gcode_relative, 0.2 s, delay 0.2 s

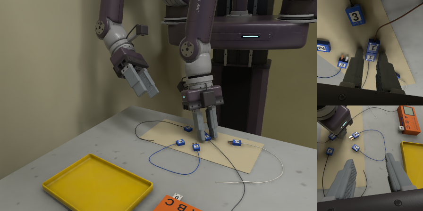R 414 -141 135, 34 68 -65, 91 -7 41, 50. L 378 10 18, 24 23 -94, -68 73 1, 24. Camera 924 159 356, -81 -43 -41, -44 89 -6

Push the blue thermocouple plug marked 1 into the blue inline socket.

T2 G91 G1 X1.9 Y1.3 Z17.8 A0.0 B0.0 C0.0 S24.3
